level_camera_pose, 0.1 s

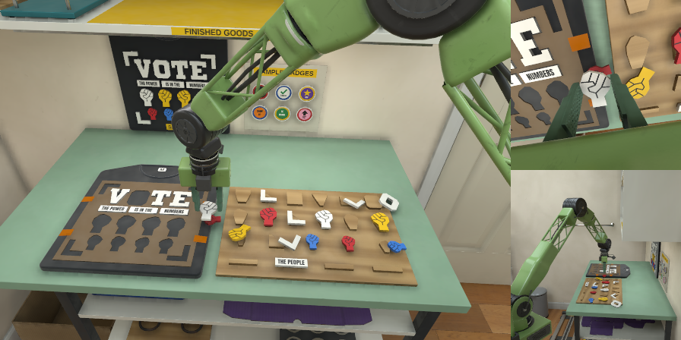R -102 589 615, 1 100 0, 100 -1 0, 43. Base. Camera 648, 1 61 80, 100 -2 0
R474647404501600500600499500043 B500500500

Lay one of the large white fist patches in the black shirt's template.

R461647403500600500600500500043
